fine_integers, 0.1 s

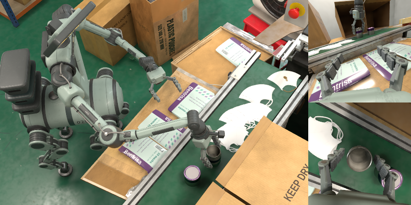R 679 -580 805, 31 -18 -93, -52 -86 0, 92. L 538 -217 775, 36 -93 0, -93 -36 0, 104. Camera 488 -1357 2360, -1 57 -82, 99 -11 -9
67930,-57987,80470,28876,-8015,5358,9198,53801,-21732,77459,14742,-10143,14726,10400

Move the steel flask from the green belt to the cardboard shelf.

68080,-58154,79770,28865,-8001,5401,9197,53794,-21737,77467,14735,-10142,14730,10400
